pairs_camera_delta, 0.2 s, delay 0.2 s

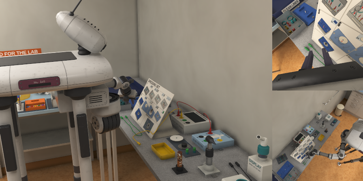R -40 77 2077, 18 56 81, 97 5 -25, 30. Base. Camera 836, -3 -96 -29

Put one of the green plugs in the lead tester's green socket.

position x=-47 y=+71 z=+55 rotation rx=+8.7 ry=-21.0 rz=-7.1 | base forward=+0 left=+0 turn_left=+0.0
